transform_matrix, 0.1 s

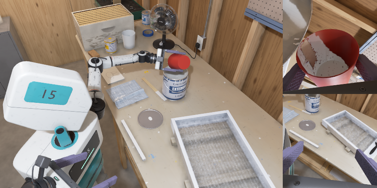R 271 -87 429, 28 78 -56, 95 -31 5, 128. L 363 785 278, 97 22 -9, -6 59 80, 97. Camera 535 -341 1057, -27 68 -68, 94 35 -3
right matrix: 0.143 0.948 0.284 0.271 0.548 -0.314 0.775 -0.087 0.824 0.045 -0.564 0.429; gripper: 0.128
left matrix: -0.230 -0.061 0.971 0.363 0.775 0.593 0.221 0.785 -0.589 0.803 -0.089 0.278; gripper: 0.097

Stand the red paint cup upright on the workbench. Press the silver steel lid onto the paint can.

left gripper: 0.085
